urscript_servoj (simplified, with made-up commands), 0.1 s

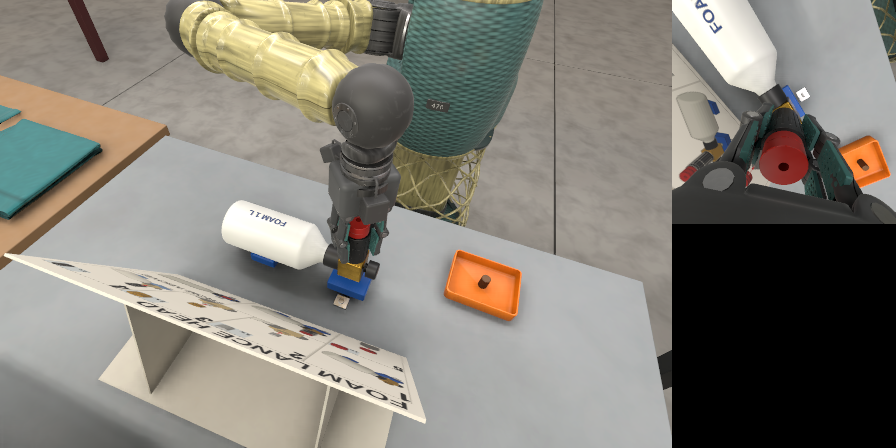R joints 105 31 90 93 103 97 -157, 772 -53 124, 1 0 -100, -63 78 0, 39. Torso joints 479. Camera 1109 20 563, -62 -20 -76, -34 94 4
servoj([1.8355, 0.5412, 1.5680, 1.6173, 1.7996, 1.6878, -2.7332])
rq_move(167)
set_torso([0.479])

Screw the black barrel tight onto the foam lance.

servoj([1.8366, 0.5416, 1.5683, 1.6189, 1.8009, 1.6883, -2.7318])
rq_move(189)
